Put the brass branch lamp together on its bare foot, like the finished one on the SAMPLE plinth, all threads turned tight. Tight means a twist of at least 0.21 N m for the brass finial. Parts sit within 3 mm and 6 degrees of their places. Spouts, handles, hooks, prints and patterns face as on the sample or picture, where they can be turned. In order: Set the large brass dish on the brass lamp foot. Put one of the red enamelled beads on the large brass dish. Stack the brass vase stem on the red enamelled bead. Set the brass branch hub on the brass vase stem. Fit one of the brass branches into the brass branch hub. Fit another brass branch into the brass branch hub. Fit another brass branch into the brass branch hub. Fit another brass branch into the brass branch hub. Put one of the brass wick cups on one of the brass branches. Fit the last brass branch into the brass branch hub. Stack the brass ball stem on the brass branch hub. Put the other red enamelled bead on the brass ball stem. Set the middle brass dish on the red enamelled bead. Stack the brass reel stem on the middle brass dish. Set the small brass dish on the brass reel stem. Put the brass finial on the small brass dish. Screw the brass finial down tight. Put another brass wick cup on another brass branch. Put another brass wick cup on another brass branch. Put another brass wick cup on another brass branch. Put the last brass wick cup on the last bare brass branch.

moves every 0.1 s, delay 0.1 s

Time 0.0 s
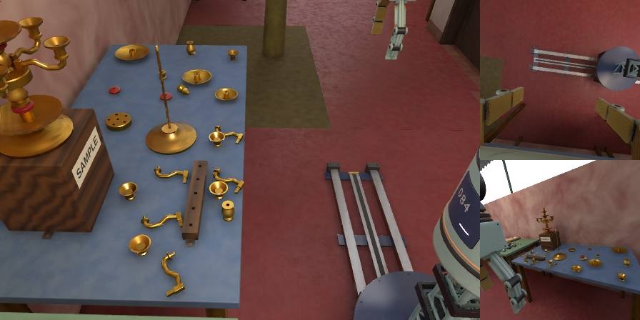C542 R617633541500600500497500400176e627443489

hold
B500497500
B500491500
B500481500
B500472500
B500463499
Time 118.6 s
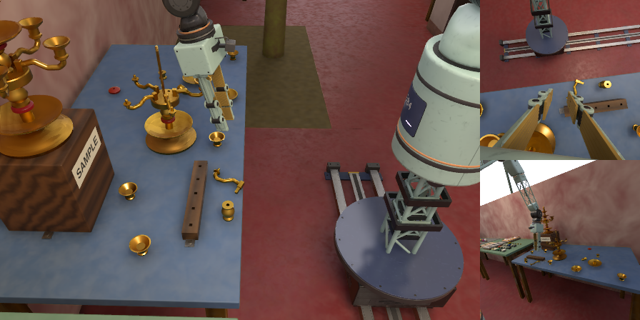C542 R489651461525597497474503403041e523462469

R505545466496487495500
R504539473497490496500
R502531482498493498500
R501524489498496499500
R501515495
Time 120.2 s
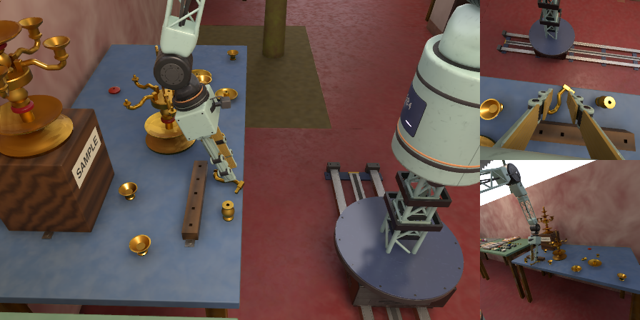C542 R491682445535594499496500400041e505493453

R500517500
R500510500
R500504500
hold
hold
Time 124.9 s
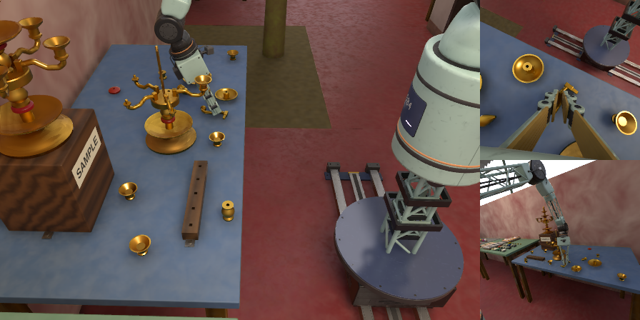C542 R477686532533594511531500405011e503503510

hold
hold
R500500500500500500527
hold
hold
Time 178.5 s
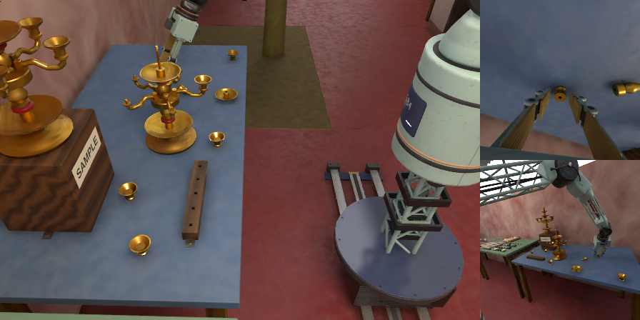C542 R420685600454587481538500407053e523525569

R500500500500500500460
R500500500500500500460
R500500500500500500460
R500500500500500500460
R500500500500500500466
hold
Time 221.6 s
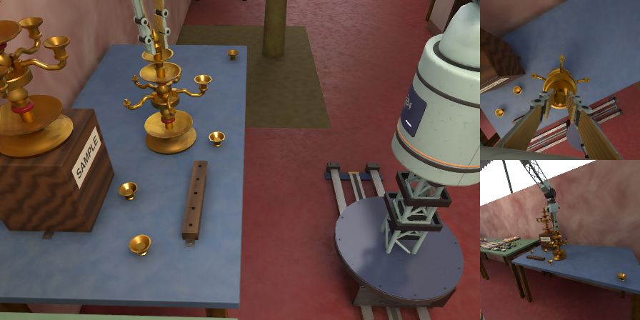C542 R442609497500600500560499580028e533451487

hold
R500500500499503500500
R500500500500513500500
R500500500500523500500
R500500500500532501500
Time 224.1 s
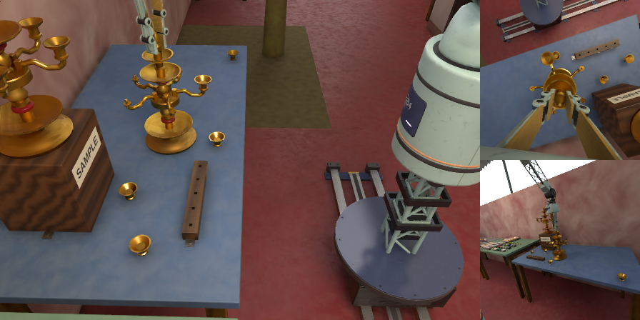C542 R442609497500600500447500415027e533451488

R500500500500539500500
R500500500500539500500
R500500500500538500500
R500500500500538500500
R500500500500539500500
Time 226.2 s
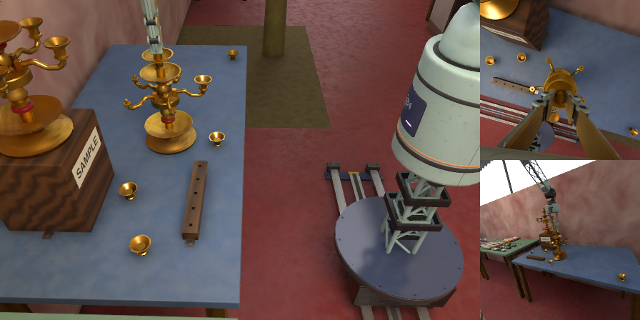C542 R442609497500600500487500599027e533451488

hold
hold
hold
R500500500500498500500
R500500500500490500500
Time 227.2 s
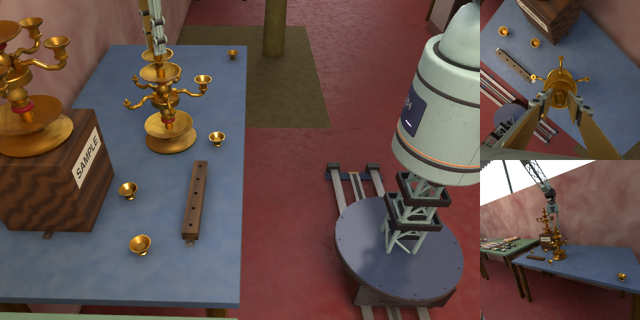C542 R442609497500600500440500580039e533451488

R500500500500461500500
R500500500500461500500
R500500500500461500500
R500500500500461500500
R500500500500461500500
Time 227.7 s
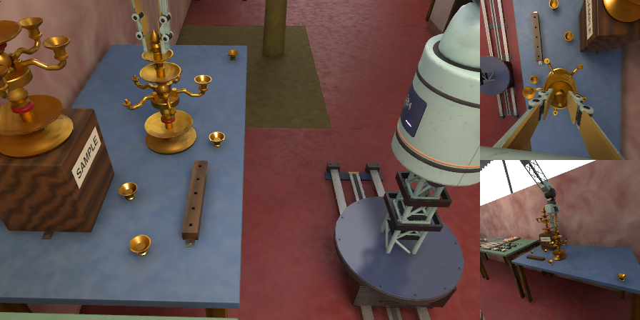C542 R442609497500600500401500516039e533451488

R500500500500462500500
R500500500500462500500
R500500500500462500500
R500500500500461500500
R500500500500461500500
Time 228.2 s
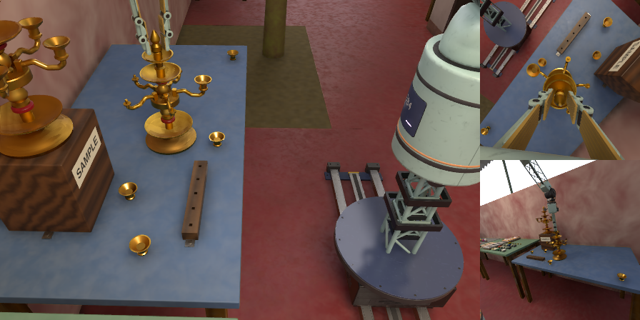C542 R442609497500600500417500444039e533451488

R500500500500462500500
R500500500500462500500
R500500500500461500500
R500500500500461500500
R500500500500462500500
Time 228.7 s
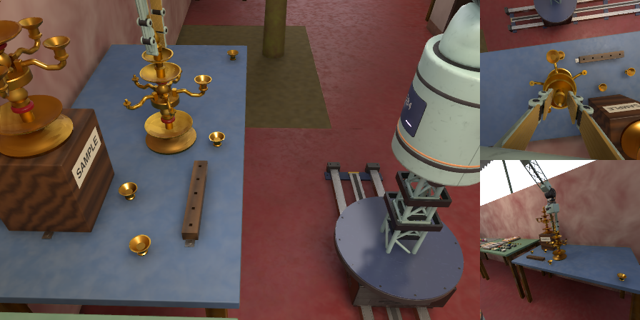C542 R442609497500600500478500402039e533451488

R500500500500462500500
R500500500500461500500
R500500500500461500500
R500500500500461500500
R500500500500461500500
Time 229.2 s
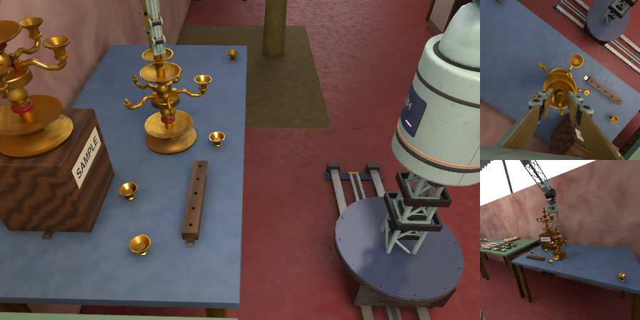C542 R442609497500600500551500414039e533451488

R500500500500461501500
R500500500500462501500
R500500500500462500500
R500500500500462500500
R500500500500461500500
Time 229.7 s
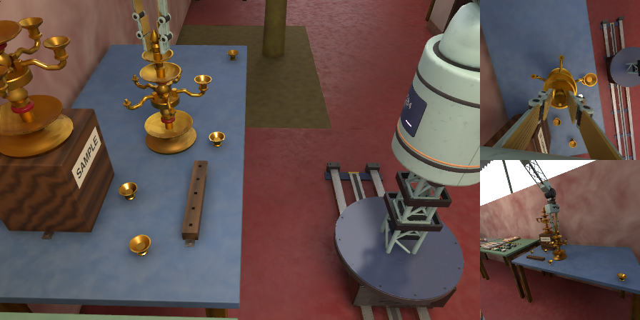C542 R442609497500600500596500472039e533451488

R500499500500461500500
R499501500500461500500
R500501500500461500500
R500500500500462500500
R500499500500463500500
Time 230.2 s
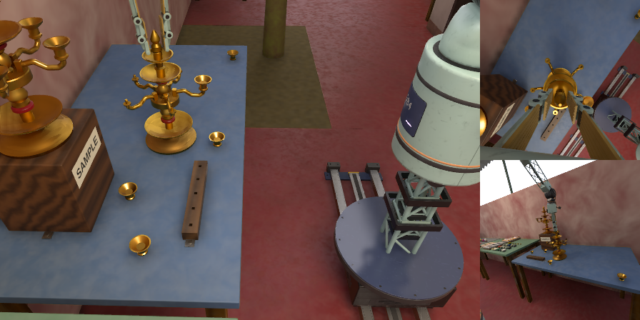C542 R442609497500600500589500546039e533451488

R500500500500468500500
R500500500500476500500
R500500500500487500500
hold
hold
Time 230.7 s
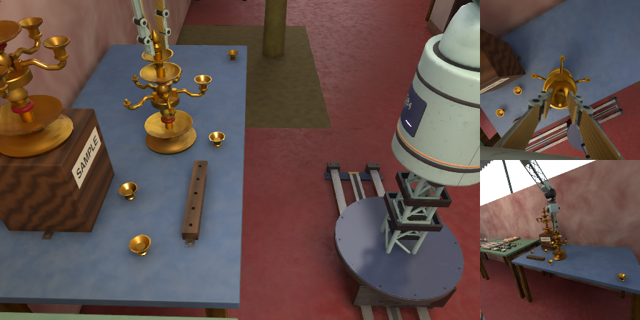C542 R442609497500600500560500580039e533451488

R500500500500500500461
hold
hold
hold
hold
hold
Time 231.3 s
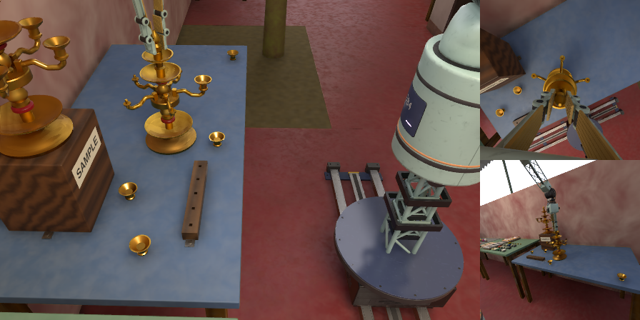C542 R442609497500600500560500580027e533451488

R500500500500503500500
R500500500500512500500
R500500500500523500500
R500500500500531500500
R500500500500536500500
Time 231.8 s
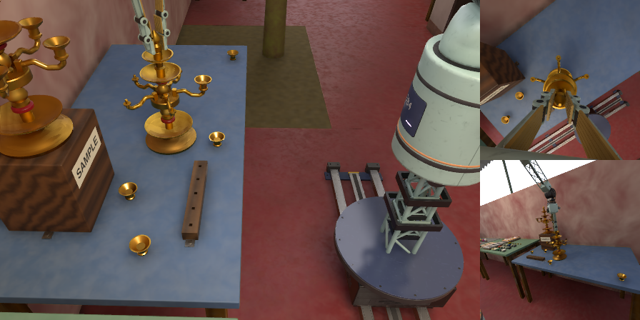C542 R442609497500600500574500567027e533451488

R500500500500539500500
R500500500500539500500
R500500500500539500500
R500500500500539500500
R500500500500538500500
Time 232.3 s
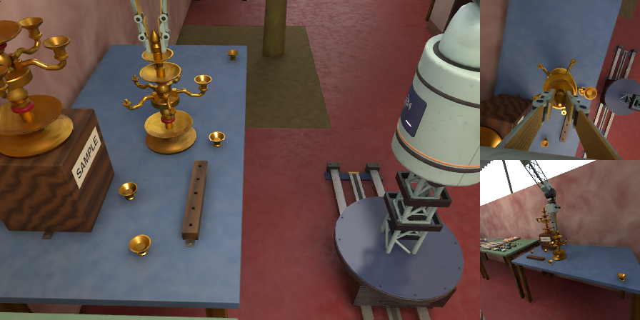C542 R442609497500600500600500500027e533451488

R500500500500538500500
R500500500500539500500
R500500500500539500500
R499500500500539500500
R499500500500538500500
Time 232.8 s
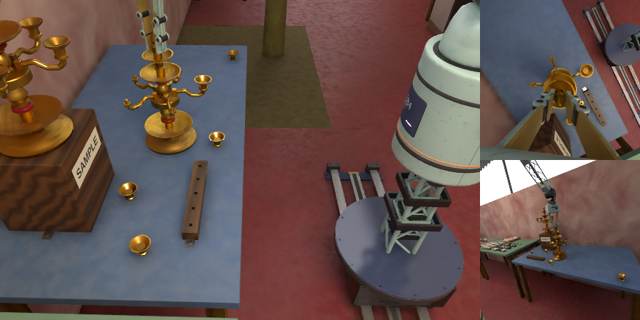C542 R442609497500600500573500431027e533451488

R499500500500538500500
R499500500500539500500
R499500500500539500500
R499500500500539500500
R499500500500539500500
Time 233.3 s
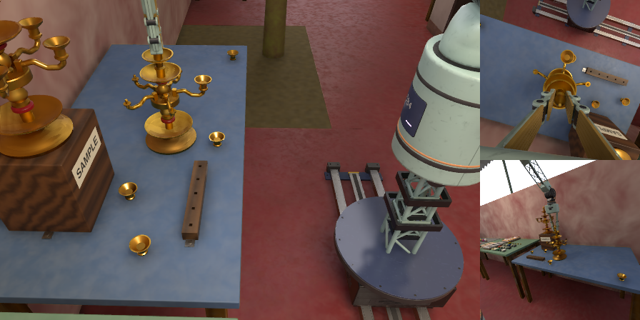C542 R442609497500600500506500400027e533451488

R499500500500539500500
R499500500500538500500
R499500500500538500500
R499500500500539500500
R499500500500539500500
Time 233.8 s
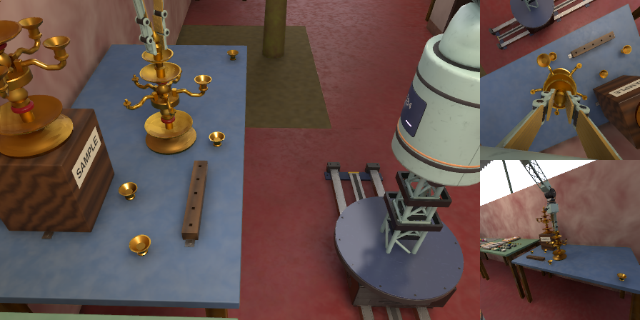C542 R442609497500600500437500423027e533451488

R499500500500539500500
R500500500500539500500
R500500500500539500500
R500500500500539500500
R500500500500538500500
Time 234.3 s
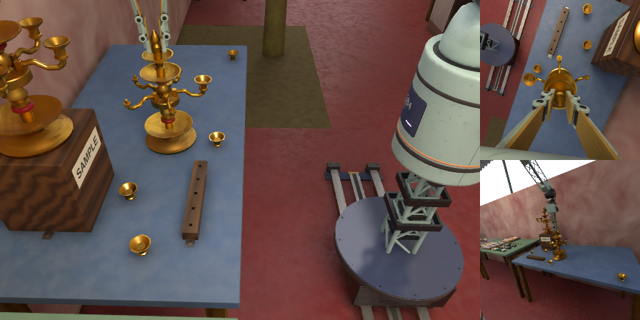C542 R442609497500600500401500488027e533451488

R500500500500538500500
R500500500500539500500
R500500500500539500500
R500500500500538500500
R500500500500539500500
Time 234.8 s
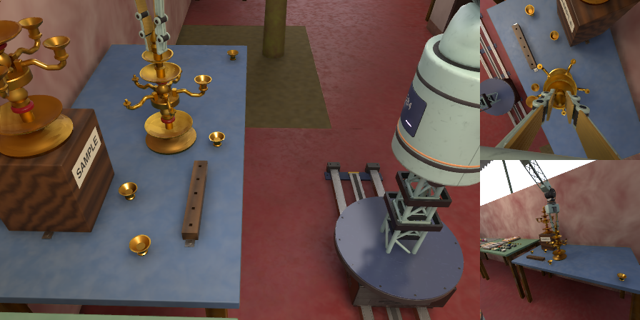C542 R442609497500600500419500559027e533451488

R500500500500539500500
R500500500500536500500
R500500500500531500500
R500500500500523500500
R500500500500511500500
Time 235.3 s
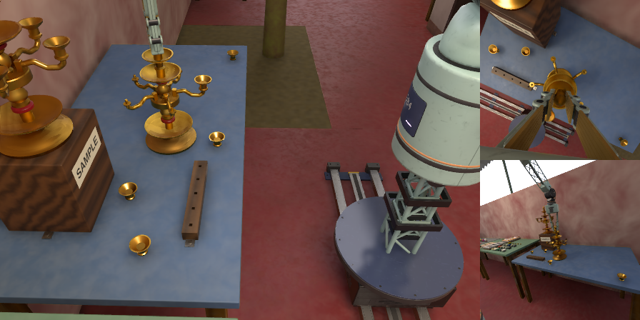C542 R442609497500600500476500597027e533451488

hold
hold
R500500500500500500512
hold
hold
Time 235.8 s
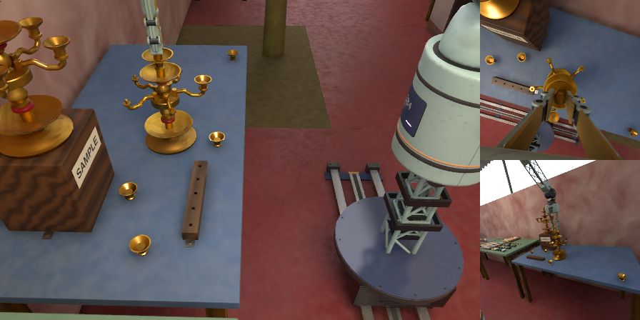C542 R442609497500600500486500599035e533451488

hold
R500500500500496500500
R500500500500486500500
R500500500500475500500
R500500500500467500500
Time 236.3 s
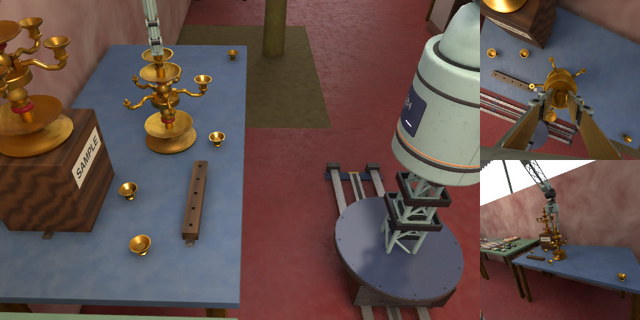C542 R442609497500600500471500596039e533451488

R500500500500463500500
R500500500500462500500
R500500500500461500500
R500500500500461500500
R500500500500461500500
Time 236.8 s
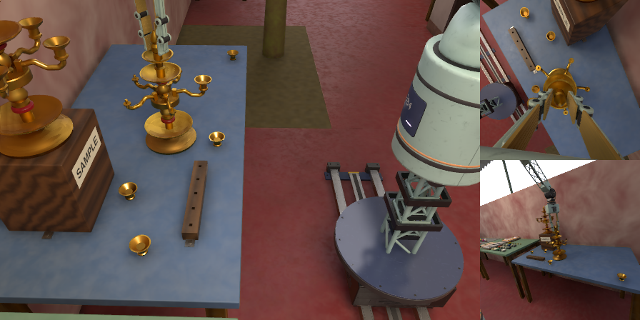C542 R442609497500600500415500552039e533451488

R500500500500462500500
R500500500500462500500
R500500500500461500500
R500500500500461500500
R500500500500461500500
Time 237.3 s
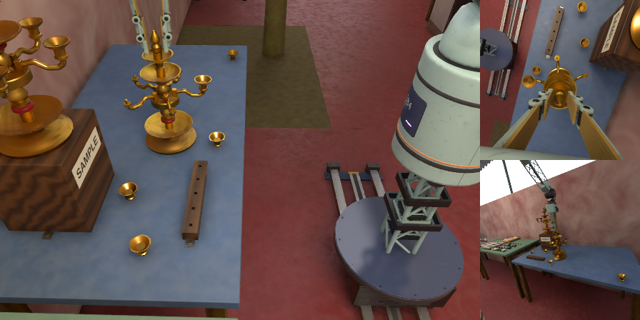C542 R442609497500600500402500480039e533451488

R500500500500462500500
R500500500500462500500
R500500500500461500500
R500500500500461500500
R500500500500461500500
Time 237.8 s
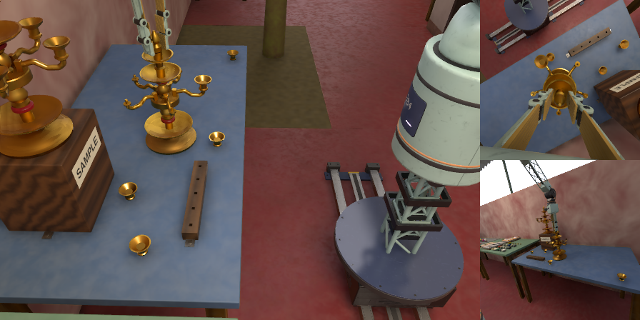C542 R442609497500600500443500418039e533451488

R500500500500462500500
R500500500501462500500
R500500500501461500500
R500500500500461500500
R500500500500462500500
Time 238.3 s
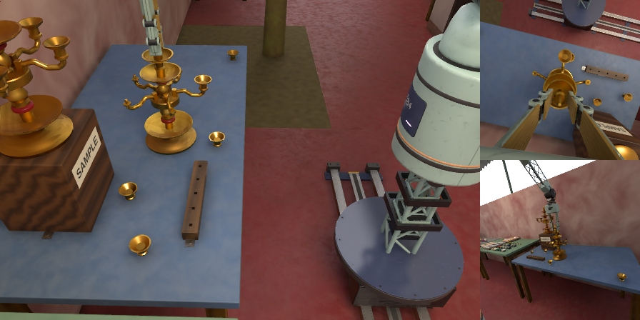C542 R442609497500600500514500401039e533451487

R500500500500462500500
R500500500500461500500
R500500500500461500500
R500500500500461500500
R500500500500462500500
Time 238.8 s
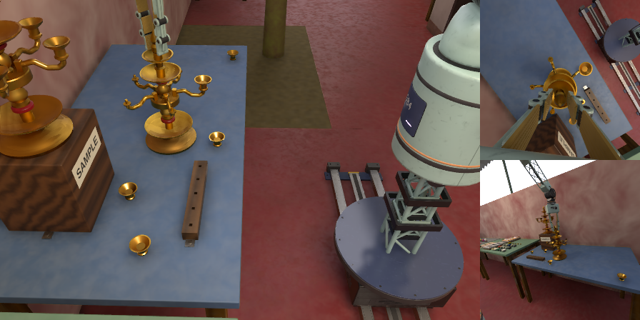C542 R442609497500600500578500438039e533451487

R500500500500462500500
R500500500500461500500
R500500500500461500500
R500500500500462500500
R500500500500462500500
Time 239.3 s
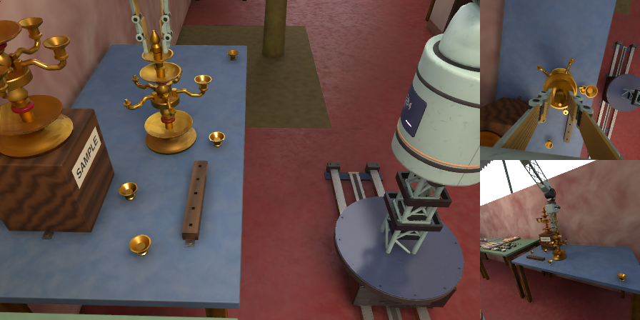C542 R442609497500600500600500508039e533451488

R500500500500461500500
R500500500500461500500
R500500500500465500500
R500500500500470500500
R500500500500480500500
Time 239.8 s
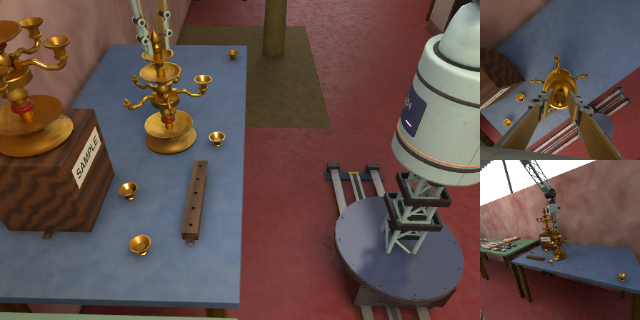C542 R442609497500600500570500572039e533451488

R500500500500492500500
hold
R500500500500500500500
R500500500500500500461
hold
hold
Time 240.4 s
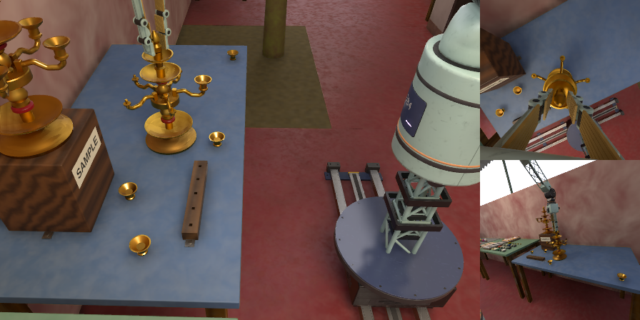C542 R442609497500600500560500580036e533451488

hold
hold
hold
R500500500500506500500
R500500500500516500500
R500500500500526500500
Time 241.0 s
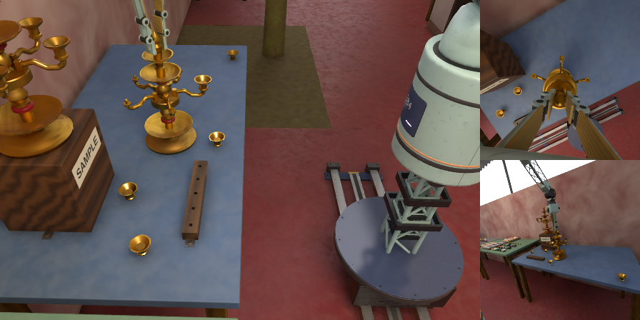C542 R442609497500600500563500578027e533451488

R500500500500534500500
R500500500500538500500
R500500500500539500500
R500501500500539500500
R500501500500539500500
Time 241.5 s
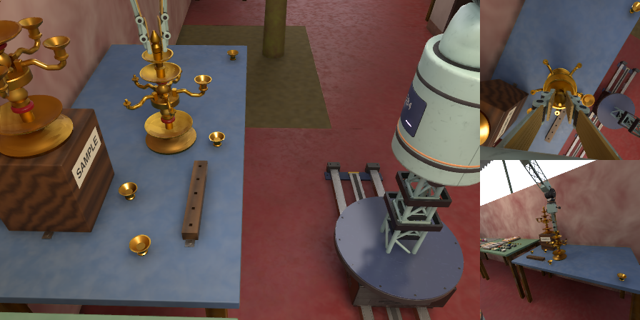C542 R442609497500600500597500525027e533451488

R500501500500538500500
R500501500500539500500
R500501500500539500500
R500501500500539500500
R500501500500538500500
